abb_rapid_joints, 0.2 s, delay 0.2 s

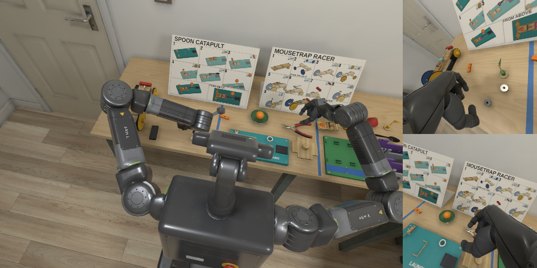R joints 74 67 -45 107 83 -73 44, 516 -280 209, 0 41 -91, 100 0 0, 19, tips 15 23 124, 15 71 126, 6 43 74, -10 41 66, -22 40 59. L joints 119 32 -117 122 70 -92 133, 449 167 84, 0 0 -100, -72 -70 0, 20, tips 16 -22 106, 17 -72 107, 6 -44 74, -10 -40 66, -21 -39 60. Torso joints 217. Base. Camera -185 18 1023, 55 9 -83, 19 -98 2
T_ROB_R: MoveAbsJ [74.1,66.7,-44.6,107.2,82.7,-73.0,44.2], vmax, fine, tool0;
T_ROB_R: g_MoveTo 18.9;
T_ROB_R: Set_thumb [14.8,23.1,124.1];
T_ROB_R: Set_index [15.1,70.8,125.5];
T_ROB_R: Set_middle [6.5,43.2,74.0];
T_ROB_R: Set_ring [-9.9,40.8,66.1];
T_ROB_R: Set_little [-21.5,39.5,59.1];
T_ROB_L: MoveAbsJ [118.7,32.2,-117.2,122.2,70.3,-92.5,133.2], vmax, fine, tool0;
T_ROB_L: g_MoveTo 20.4;
T_ROB_L: Set_thumb [16.4,-22.3,106.2];
T_ROB_L: Set_index [16.9,-71.7,107.3];
T_ROB_L: Set_middle [6.4,-43.6,74.2];
T_ROB_L: Set_ring [-9.6,-40.3,66.2];
T_ROB_L: Set_little [-21.4,-39.2,59.8];
Set_torso [216.9];
Set_base [0.0,0.0,0.0];

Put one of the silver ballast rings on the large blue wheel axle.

T_ROB_R: MoveAbsJ [73.7,66.7,-44.7,107.2,82.6,-72.7,44.1], vmax, fine, tool0;
T_ROB_R: g_MoveTo 18.8;
T_ROB_R: Set_thumb [14.9,22.9,124.1];
T_ROB_R: Set_index [15.0,70.6,125.6];
T_ROB_R: Set_middle [6.4,43.0,73.5];
T_ROB_R: Set_ring [-9.9,40.8,66.3];
T_ROB_R: Set_little [-21.3,39.5,58.4];
T_ROB_L: MoveAbsJ [110.2,28.9,-121.0,118.9,62.3,-89.6,137.9], vmax, fine, tool0;
T_ROB_L: g_MoveTo 20.6;
T_ROB_L: Set_thumb [16.5,-22.5,106.4];
T_ROB_L: Set_index [16.5,-71.7,107.7];
T_ROB_L: Set_middle [6.4,-43.4,73.5];
T_ROB_L: Set_ring [-9.6,-40.3,66.3];
T_ROB_L: Set_little [-21.0,-39.4,59.5];
Set_torso [218.8];
